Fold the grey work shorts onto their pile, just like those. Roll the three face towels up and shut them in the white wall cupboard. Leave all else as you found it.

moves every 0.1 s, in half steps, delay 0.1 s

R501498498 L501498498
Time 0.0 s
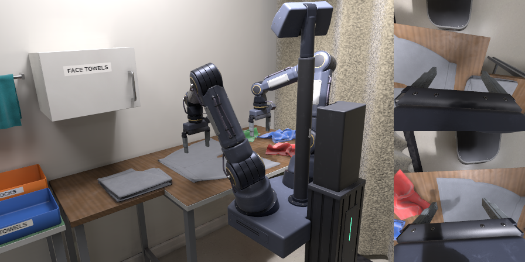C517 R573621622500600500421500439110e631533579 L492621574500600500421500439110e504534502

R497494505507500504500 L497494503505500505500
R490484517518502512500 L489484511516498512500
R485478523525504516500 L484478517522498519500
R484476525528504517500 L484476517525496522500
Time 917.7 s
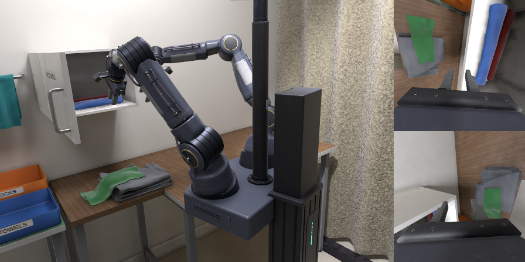C517 R432564603463578549547562437055e533514578 L400564579463579549453439564028e454514479

R504550499e498546501 L504550499e499546502
R504546499e498546501 L502544499e499546502
R502540499e498544501 L502540499e498544501
R502538499e498544501 L502538499e498544501
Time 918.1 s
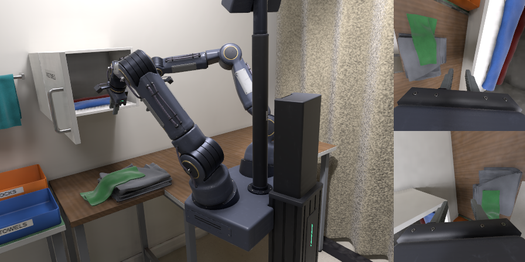C517 R432575603463578549547562437055e533523578 L400574579463579549453439564028e453523479

R501540498e498544501 L504540499e499544502
R503540497e498546501 L504540499e499544502
R504544499e499546502 L503544497e499546502
R502542499e498546501 L501542498e499546502
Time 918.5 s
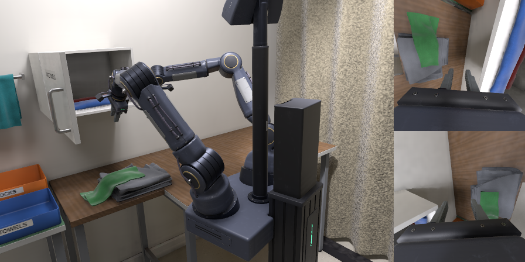C517 R432583603462578549547562437055e533532578 L401583579464579549453439564028e454533478

R502540499e498544501 L502540499e499544502
R502540499e498544501 L502540499e499544502
R504544499e498546501 L502544499e499546502
R502538499e498546501 L502538499e499546502
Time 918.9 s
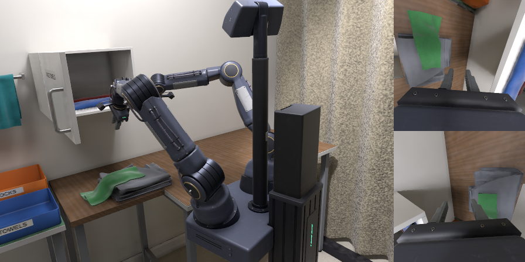C517 R432592603463578549547562437055e533542578 L400592579463579549453439564028e454541478

R502528499e498544501 L502526499e499544502
R502514499e498526501 L504512499e499526502
hold
hold
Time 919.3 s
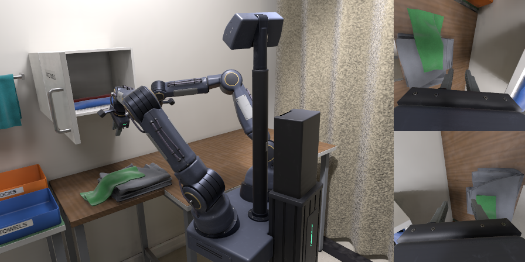C517 R432598603463578549547562437055e533547577 L400597579464579549453439564028e454547478

hold
hold
L499502498500498500500
L496512493500490492500
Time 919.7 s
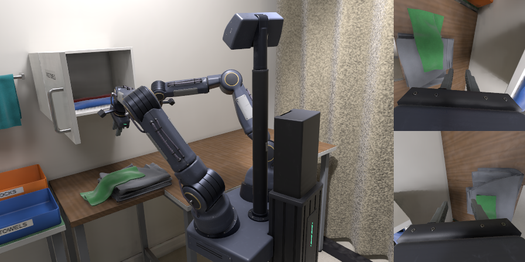C517 R432598603463578549547562437055e533547577 L400597579463579549453439563028e454547478

L491522488500480485500
L488530485499472482500
L487530483499472482500
L487530483499472482500
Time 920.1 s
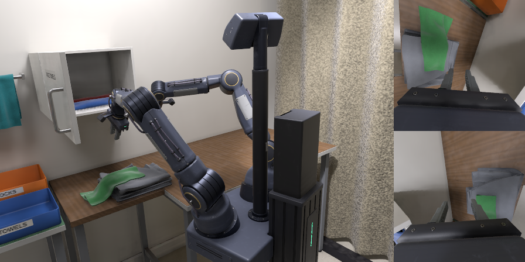C517 R432598603463578549547562437055e533547577 L398603576465583543436445554028e452548481

L487530481499472482500
L489532482499474482500
L487532481501474481500
L487530481501474481500
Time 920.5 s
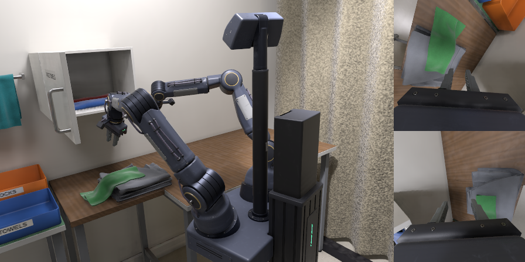C517 R432598603463578549547562437055e533547578 L395610573469588536420455540028e450550483

L486530479499472482500
L486532479499472482500
L487532481499474482500
L485532481499474482500
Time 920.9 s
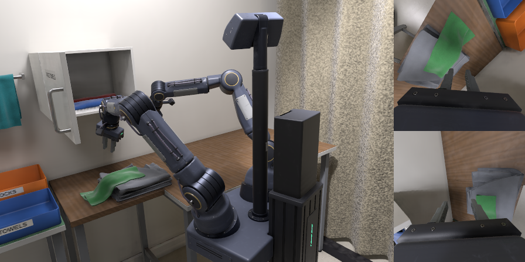C517 R432598603462578549547562437055e533547577 L391616569475592531408467523028e448552485

L486534479499472482500
L484532478498472484500
L484532478496472486500
L484530478494470487500
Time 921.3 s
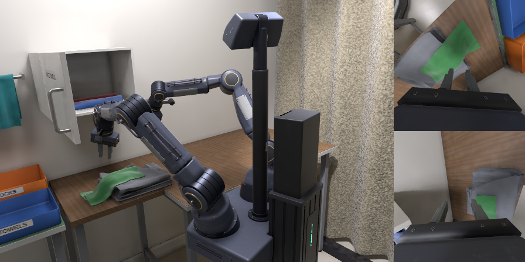C517 R432598603463578549547562437055e533547577 L388623564480595525402479504028e445555487

L483530476492470488500
L482530474492470488500
L482532472492470488500
L482532472493470489500
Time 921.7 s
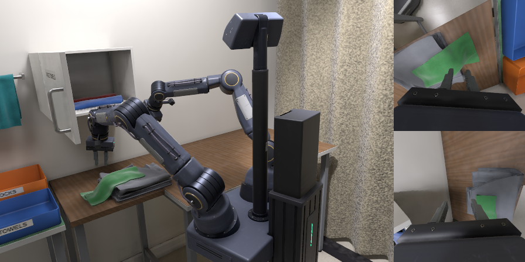C517 R432598603463578549547562437055e533547577 L384630559485598516402488483028e442558490

L482532474495470489500
L482534474494470487500
L481536474492470488500
L483538476493470489500
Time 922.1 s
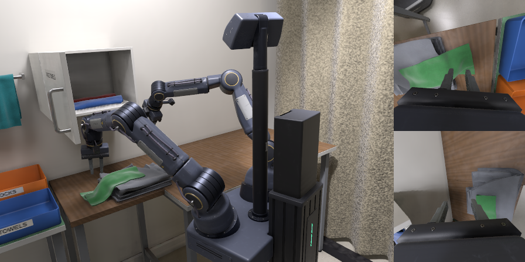C517 R432598603462578549547562437055e533547577 L379637554491599509407495463028e438562493

L485540477495470489500
L486544479495472489500
L487550481495476489500
L487556483495478489500
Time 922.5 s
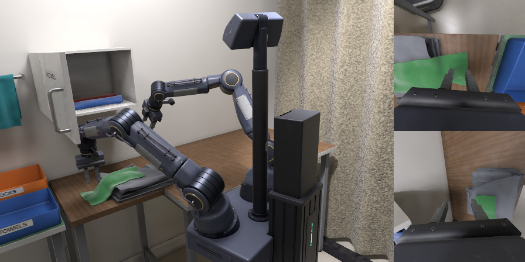C517 R432598603462578549547562437055e533547577 L376647549498600504416500445028e434569496

L489556484497480490500
L493538489498488494500
L499512496499496498500
L502498499
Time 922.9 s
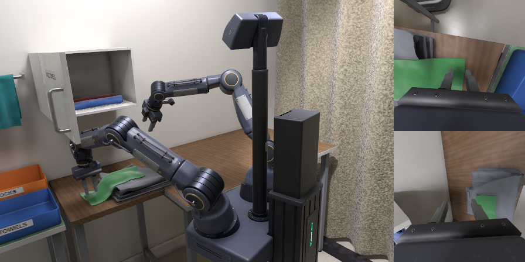C517 R432598603463578549547562437055e533547577 L374655547503600502422504437028e431574497

hold
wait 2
L501510498500498500500
L499522496501494498500
L498530494501492498500
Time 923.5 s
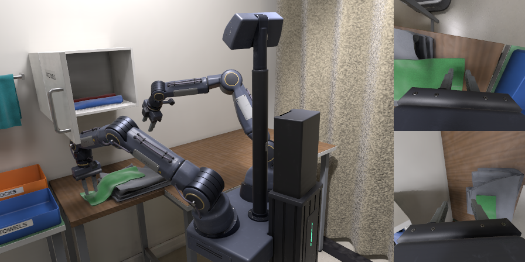C517 R432598603463578549547562437055e533547577 L374657547503600502423504437028e430575497

L497528497502492499500
L499528498500492500500
L499528498500494500500
L499530498500496500500
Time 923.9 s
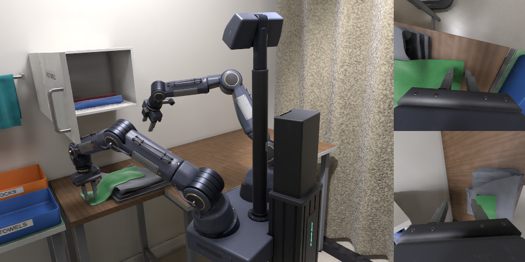C517 R432598603463578549547562437055e533547577 L373663546504600503426505432028e428578498

L501528498
L501518498
hold
hold
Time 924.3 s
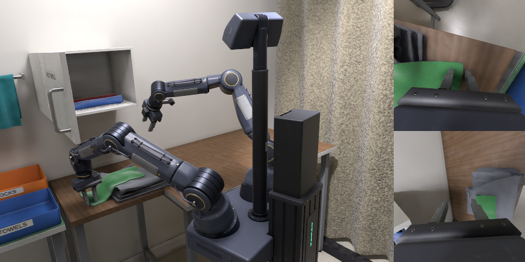C517 R432598603463578549547562437055e533547577 L373668546504600503427505432029e427580498

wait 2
L504502501
L504504501
L502506499
L502504499
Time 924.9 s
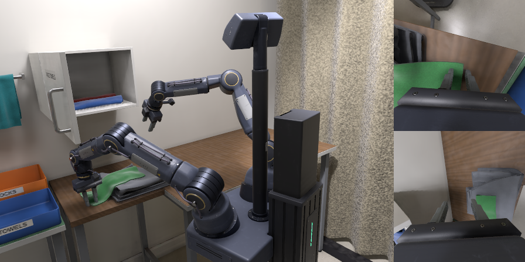C517 R432598603463578549547562437055e533547577 L373669546504600503427505432029e427580498

L502506499
hold
hold
L502506499503498497493
L502504499509498489500
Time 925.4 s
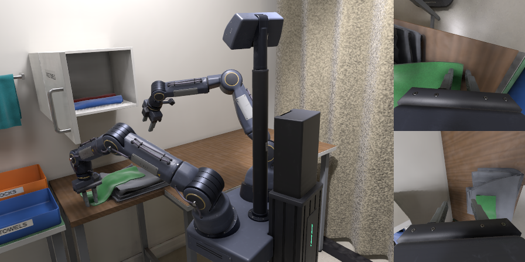C517 R432598603462578549547562437055e533547578 L373669546504600504427505432028e427580498

L502504499511500489485
hold
L507504504503500497500
hold
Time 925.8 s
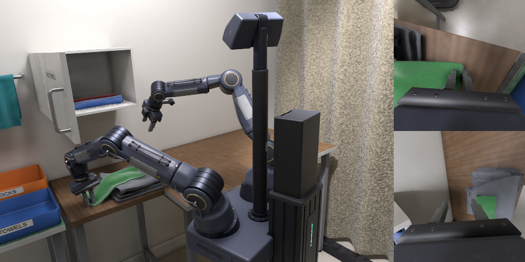C517 R432598603462578549547562437055e533547577 L372669546509599509428513432015e425582496

L507504502499500498493
L507504502500500500493
L504504499500500500500
hold
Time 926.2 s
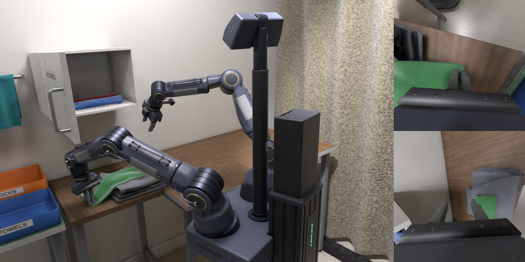C517 R432598603463578549547562437055e533547578 L373669546510599509428514432007e425582496

hold
hold
hold
hold
L504506499
hold
L504504499
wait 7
L504506499
hold
hold
L502504499
hold
hold
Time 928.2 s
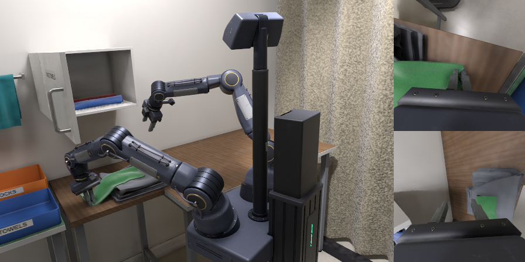C517 R432598603462578549547562437055e533547578 L373669546510599510428514432007e425582496

L504506499
hold
L504504499
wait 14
L504506499
hold
hold
L502504499
hold
hold
L504506499
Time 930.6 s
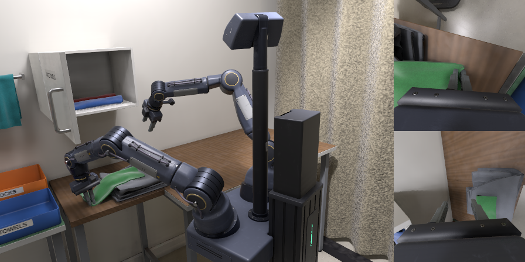C517 R432598603463578549547562437055e533547578 L373669546510599510428514432007e425582496

hold
L504504499
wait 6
L502504499500500500497
hold
hold
R504498499 L504502499
R510498499 L506486500499502502500
R520498499499502498500 L509468502500502506500
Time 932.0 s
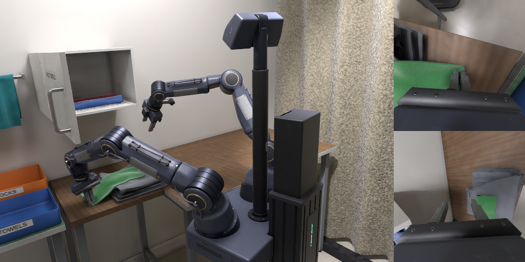C517 R432598603463578549547562437055e533547577 L373669546510599510428514432004e426582496

R531496500498502499500 L511454503502504508497
R538496502498500499500 L511448503502508508500
R543496507495500497500 L514448507502510508500
R548498508 L514452507502510506500
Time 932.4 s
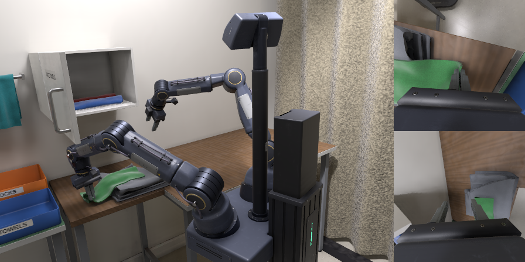C517 R438597603464579549547561436055e539545578 L375660547506599510425511435003e429574494

R553498511495500497500 L512450507502508506500
R555498510497500497500 L514450507500508506500
R555498510497500497500 L514452507500510506500
R552498509495500497500 L514452507502510508500
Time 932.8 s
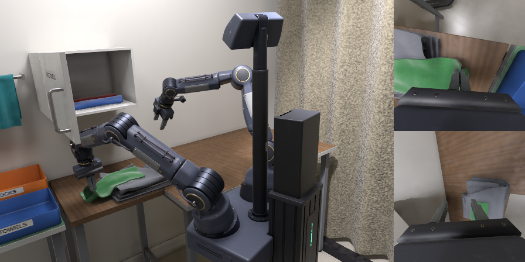C517 R449597606466582546549558434055e549542579 L377650548502599510421508439003e433568493

R548498510495500497500 L517452508502510508500
R548496510495500497500 L517452508503512510500
R548496508497500497500 L517454508503514510500
R548496508497500497500 L517454508505514509500
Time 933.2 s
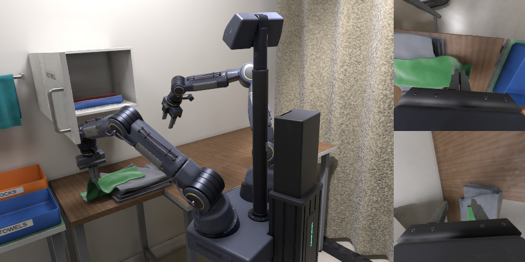C517 R459597608467584544550555433055e557541579 L380641550497599512416504446003e438562490

R545498506497500497500 L517454510505514509500
R544498509495500497500 L517454510505514509500
R544496509495500497500 L519454509503514510500
R546498508495500497500 L521454509503514510500
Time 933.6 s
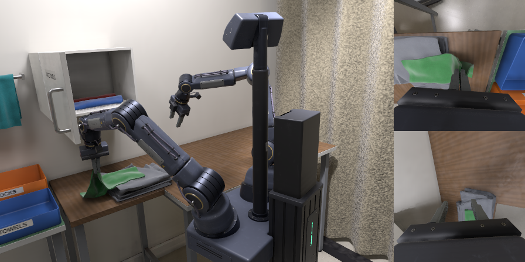C517 R467596610469586541551552431055e565540577 L383631552492598516411500455003e442557487

R546498508497500497500 L522452511503514510500
R544496509497500497500 L522454511505514509500
R544496509495502497500 L522456511505514509500
R541496507495502497500 L521458509505512509500
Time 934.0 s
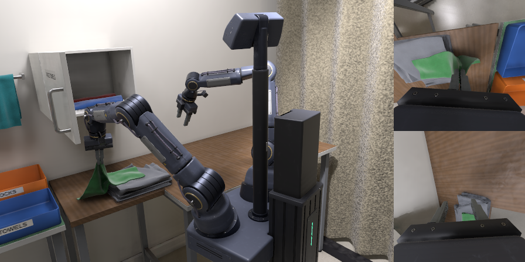C517 R476596612470587539552549430055e572539575 L387622554487597519407495464003e447553484

R528498505497500497500 L516472506502508506500
R513498501
hold
hold
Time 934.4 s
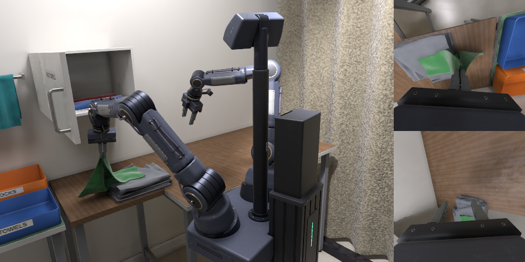C517 R481596613472588537553547429055e574539575 L389618556485597521406492468003e448551483

hold
hold
hold
hold
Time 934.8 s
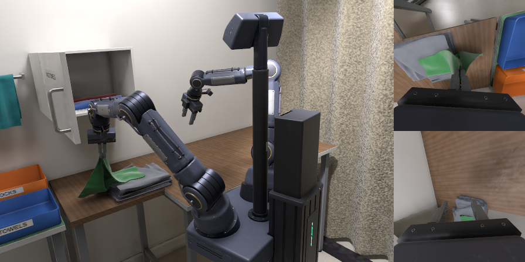C517 R481596613472588538553547429055e574539575 L389618555485597521406492468003e448551483

hold
hold
hold
hold
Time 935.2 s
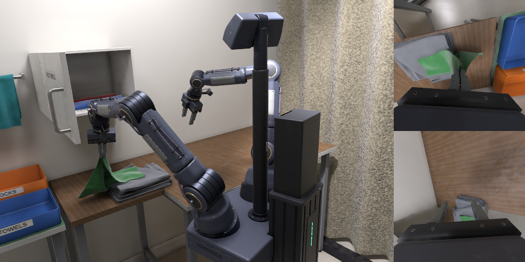C517 R481596613472588538553547429055e574539575 L389618555485597521406492468003e448551483

hold
hold
hold
L513478511501508504500
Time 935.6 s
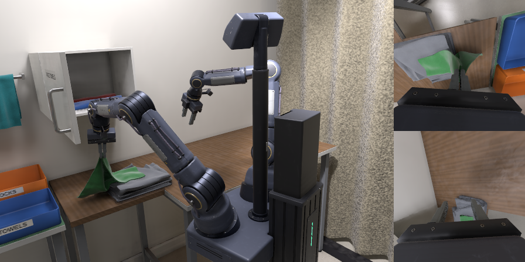C517 R481596613472588538553547429055e574539575 L389618555485597521406492468003e448551483

L525458522502516508500
L530448527503520512500
L530448527503520512500
L528448528503518512500
